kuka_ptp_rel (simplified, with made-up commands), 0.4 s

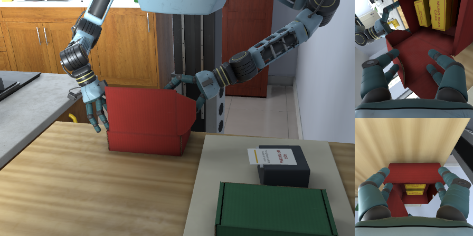R joints 25 21 -38 86 53 -87 -160, 441 -74 75, -10 38 -92, -97 -25 0, 95, tips 18 -56 131, 19 56 131, -19 57 131, -19 -57 130. L joints -4 70 -37 117 131 -15 -116, 410 153 164, 48 -77 -42, 21 56 -80, 56, tips 19 36 131, 19 -36 131, -19 -40 131, -19 37 131. Torso joints 867. Base. Camera 1336 633 616, -80 -41 -44, -44 90 -3

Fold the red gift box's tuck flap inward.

R: GRIP(95.9)
R: SET_middle({middle_x 0.0, middle_y -1.1, middle_z -0.9})
L: PTP_REL {A1 -0.07, A2 -0.01, A3 0.07, A4 -0.01, A5 0.05, A6 -0.02, A7 -0.07}
L: GRIP(55.5)
L: SET_middle({middle_x 0.0, middle_y 3.5, middle_z -1.0})
